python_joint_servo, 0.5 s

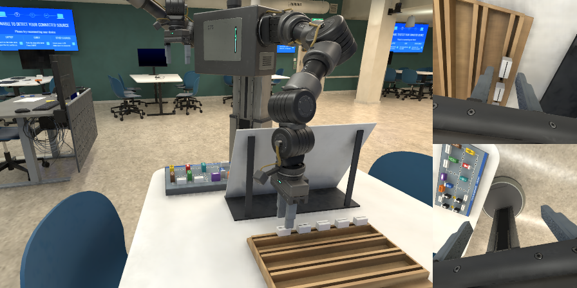R joints 119 15 -80 143 -76 31 -135, 300 -99 455, 0 0 -100, 0 -100 0, 110. L joints 79 50 -122 63 -50 11 -108, 517 544 83, 0 0 -100, -60 -80 0, 36. Torso joints 830. Base. Camera 1064 794 479, -71 -63 -32, -66 75 0
right.servo_j([2.085, 0.255, -1.389, 2.497, -1.320, 0.536, -2.353])
right.gripper.move(0.110)
left.servo_j([1.382, 0.874, -2.136, 1.103, -0.871, 0.185, -1.887])
left.gripper.move(0.036)
torso.move(0.830)
base.move(0.000, 0.000, 0.000)

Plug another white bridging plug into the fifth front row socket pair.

right.servo_j([2.085, 0.255, -1.388, 2.499, -1.319, 0.536, -2.352])
left.servo_j([1.300, 0.827, -2.134, 1.012, -0.812, 0.209, -1.893])
